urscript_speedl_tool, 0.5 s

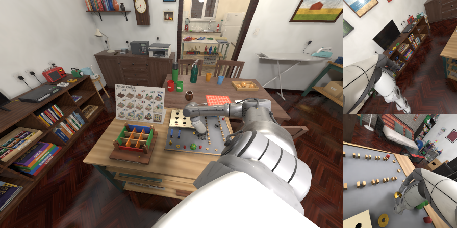R 208 682 501, 0 100 0, 55 0 -84, 7, tips 17 35 122, 18 68 124, 7 47 72, -12 41 66. L -512 227 -141, 0 100 0, 84 -1 -55, 104, tips 9 10 133, 25 -112 135, 6 -113 135, -11 -113 131. Base. Head -42 42. Camera 719, 0 67 74, 100 0 0

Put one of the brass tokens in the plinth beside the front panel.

speedl(in_tool([-0.086, -0.017, -0.095, -0.01, 0.02, -0.02]), a=5) # right
rq_move(255) # right
set_thumb([0.000, 0.000, 0.000]) # right
set_index([0.000, 0.000, 0.000]) # right
set_middle([0.000, 0.000, 0.000]) # right
set_ring([0.000, 0.000, 0.000]) # right
speedl(in_tool([0.001, 0.000, 0.000, 0.00, 0.00, 0.00]), a=5) # left
rq_move(0) # left
set_thumb([0.000, 0.000, 0.000]) # left
set_index([0.000, 0.000, 0.000]) # left
set_middle([0.000, 0.000, 0.000]) # left
set_ring([0.000, 0.000, 0.000]) # left
set_base([0.000, 0.000, 0.000])
set_head([0.00, 0.00])
